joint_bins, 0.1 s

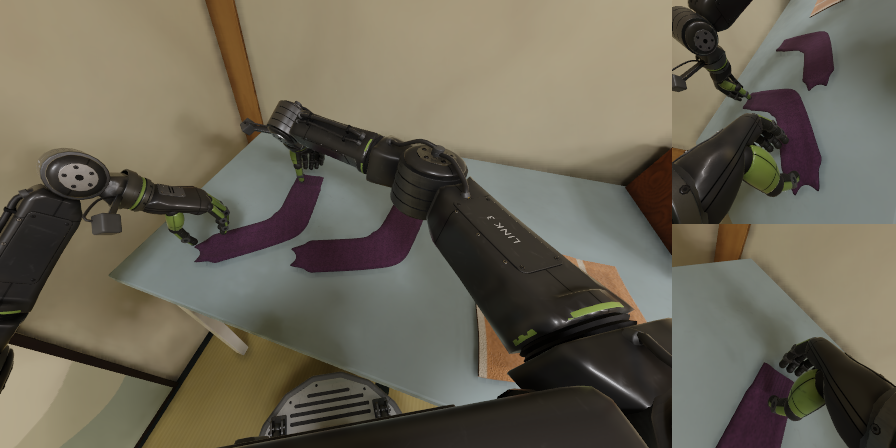R joints 86 -3 -86 44 50 -76 70, 674 1 40, 0 0 -100, 95 -32 0, 46, tips 15 16 124, 21 77 126, 4 77 125, -12 78 122, -27 80 109. L joints 45 49 -27 107 83 -87 -25, 458 221 58, 0 1 -100, -44 90 1, 45, tips 15 -17 124, 21 -77 125, 4 -77 126, -12 -78 122, -27 -80 109. Torso joints 259. Base. Head -8 49. Camera 100 -9 464, 65 -9 -76, -14 -99 0

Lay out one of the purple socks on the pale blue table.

128 128 128 128 128 128 128 122 128 128 128 128 128 128 128 128 128 128 128 128 128 128 128 129 125 126 124 130 126 119 120 128 128 128 128 128 128 128 128 128 128 128 128 128 128 128 128 128 128 128 128 128
